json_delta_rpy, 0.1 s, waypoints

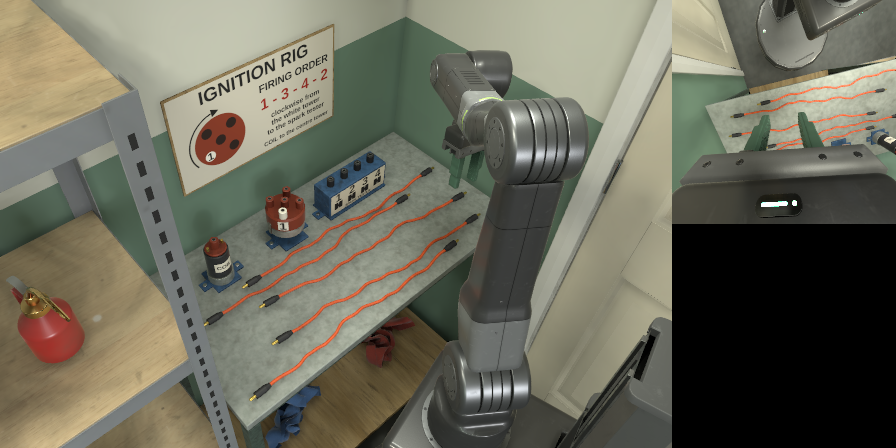R 275 -332 272, -6 16 -99, 37 92 13, 40. Camera 3 534 1099, 37 -56 -74, -83 -56 1

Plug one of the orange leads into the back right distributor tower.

{"arm": {"position": {"x": 39.1, "y": 52.4, "z": -6.4}, "rotation": {"roll": 5.1, "pitch": 2.9, "yaw": -12.1}}}
